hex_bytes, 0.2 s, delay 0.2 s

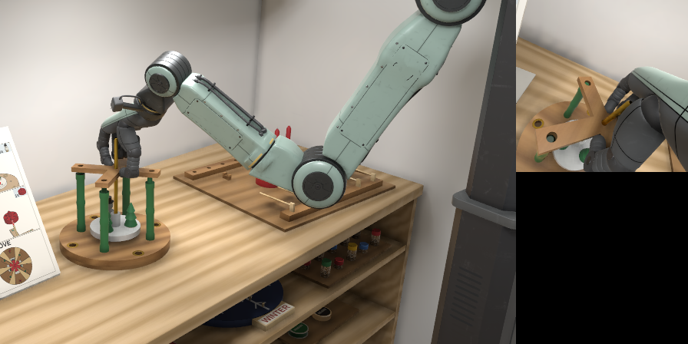R -248 566 1387, -6 99 -10, -63 4 78, 25, tips 22 26 129, 22 86 131, 8 54 75, -13 51 68. Base. Camera 726, 3 36 93, 100 -7 0

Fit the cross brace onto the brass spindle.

8077FB80E7FC7BD803EAC800800800800800800800800800800800800800800800
